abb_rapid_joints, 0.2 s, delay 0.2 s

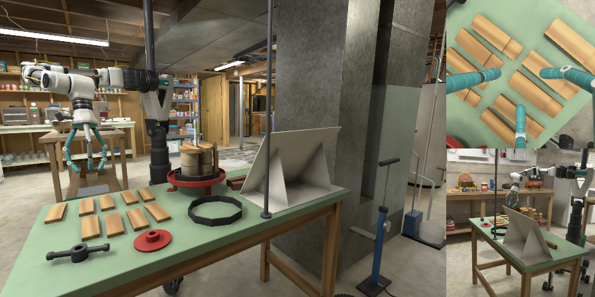R joints 91 117 -100 108 -101 63 17, 303 -632 150, 26 -16 -95, -88 37 -30, 61, tips 0 -37 199, 32 18 199, -32 19 199. Torso joints 382. Base. Camera 1053 -1045 342, -47 86 -18, 88 48 -1
MoveAbsJ [90.9,117.3,-100.4,108.1,-101.1,63.4,16.8], vmax, fine, tool0;
g_MoveTo 61.3;
Set_thumb [0.0,-37.4,199.2];
Set_index [31.7,18.5,199.1];
Set_middle [-32.1,18.5,199.4];
Set_torso [381.5];
Set_base [0.0,0.0,0.0];

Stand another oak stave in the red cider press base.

MoveAbsJ [93.1,126.2,-114.5,101.4,-100.4,47.6,11.0], vmax, fine, tool0;
Set_thumb [0.0,-37.5,199.2];
Set_index [32.0,18.1,199.0];
Set_middle [-32.1,19.1,199.4];
Set_torso [383.7];
Set_base [0.1,-0.2,0.0];
